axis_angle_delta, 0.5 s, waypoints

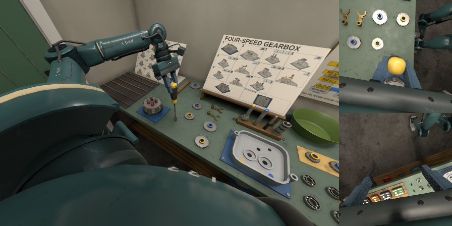R 190 -453 351, 0 0 -100, 0 100 0, 110. L 408 342 198, 0 -43 -90, -100 0 0, 32. Base. Head 44 46. Camera 86 55 487, 50 48 -72, 69 -72 0

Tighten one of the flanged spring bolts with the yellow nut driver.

right position: 0.1 0.0 0.0
left position: 0.1 0.1 -0.4; rotation: 1.00 0.00 -0.01 18.8; gripper: 2.7
base: 0.0 0.0 0.0
